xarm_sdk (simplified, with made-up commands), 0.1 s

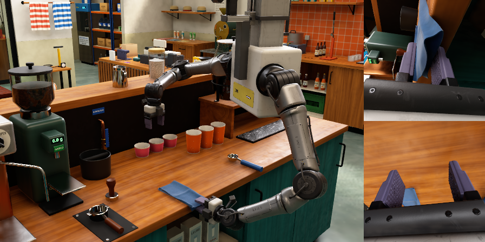R 414 -319 204, -1 0 -100, -87 -50 1, 70. L 326 147 -2, 47 -88 -4, -2 3 -100, 26. Base. Camera 781 1463 815, -26 -91 -31, -96 27 1
right.set_servo_cartesian([414.4, -319.0, 203.7, 179.7, 0.1, -60.2])
right.set_gripper_position(631)
left.set_servo_cartesian([325.7, 147.1, -2.1, -92.0, -0.1, -152.2])
left.set_gripper_position(238)
base.move(0.0, 0.0, 0.0)

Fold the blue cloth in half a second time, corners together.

right.set_servo_cartesian([414.4, -319.0, 203.7, 179.8, 0.1, -60.3])
left.set_servo_cartesian([324.4, 149.9, 1.9, -92.0, -0.1, -152.2])
left.set_gripper_position(3)
base.move(-0.1, 0.2, 0.0)
